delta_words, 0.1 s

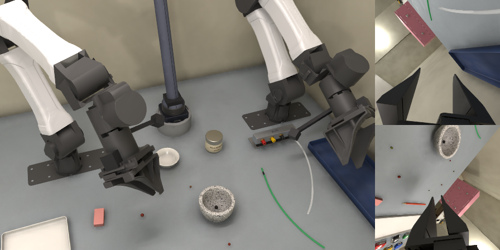R -59 581 453, 40 77 -49, 85 -52 -12, 17. L 361 602 546, 25 32 -91, 70 59 40, 75. Camera 711, 0 67 74, 100 -1 0

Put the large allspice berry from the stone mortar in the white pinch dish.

R right 23 down 1 away 7 tipnear 4 ccw 6 tipleft 5
